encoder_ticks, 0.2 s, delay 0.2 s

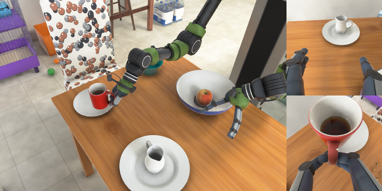R joints -8 37 71 7 -61 124, 799 -171 90, 38 -39 -84, -64 -77 6, 0, tips 0 -15 146, 12 -20 112, -12 -9 131. L joints 12 0 130 48 -95 72, 561 214 151, 74 -1 -67, -10 -99 -9, 126, tips 0 75 145, 12 -74 147, -12 -74 147. Torso joints 501. Camera 1133 496 840, -43 -57 -70, -80 60 1
1958,2464,2859,2123,1350,3456,0,0,-15,146,12,-20,112,-12,-9,131,2181,2048,3524,2590,969,2865,126,0,75,145,12,-74,147,-12,-74,147,501

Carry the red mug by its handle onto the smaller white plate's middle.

2040,2450,2862,2218,1340,3320,0,0,-8,143,12,-21,109,-12,-16,126,2181,2048,3524,2590,969,2865,126,0,75,145,12,-74,147,-12,-74,147,502
